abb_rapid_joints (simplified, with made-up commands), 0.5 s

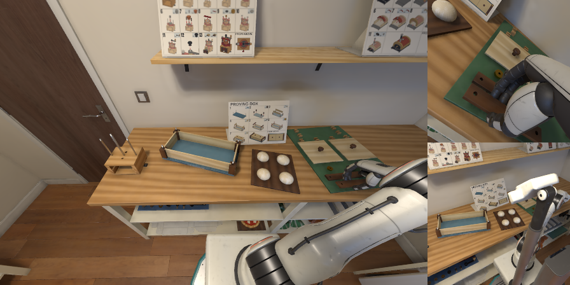R joints 70 43 75 23 70 -117, 417 -575 941, 0 1 -100, 99 11 0, 30, tips 21 42 177, 33 93 178, 8 93 178, -14 59 80, -31 59 72. Torso joints 544. Base. Head 0 44. Camera 23 153 1615, 72 0 -69, 0 -100 0
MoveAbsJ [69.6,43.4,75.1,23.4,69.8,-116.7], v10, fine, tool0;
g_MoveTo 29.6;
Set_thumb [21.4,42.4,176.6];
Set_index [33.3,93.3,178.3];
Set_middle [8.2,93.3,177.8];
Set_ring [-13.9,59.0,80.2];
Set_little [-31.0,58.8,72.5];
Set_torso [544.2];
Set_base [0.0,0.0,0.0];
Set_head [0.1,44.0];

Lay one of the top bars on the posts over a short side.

MoveAbsJ [65.6,31.1,85.0,21.8,72.5,-116.8], v300, fine, tool0;
g_MoveTo 14.9;
Set_thumb [24.6,76.4,164.2];
Set_index [31.0,74.6,172.5];
Set_middle [8.0,76.7,171.7];
Set_ring [-14.8,60.5,79.7];
Set_little [-30.8,59.4,72.0];
Set_base [0.0,0.1,0.0];
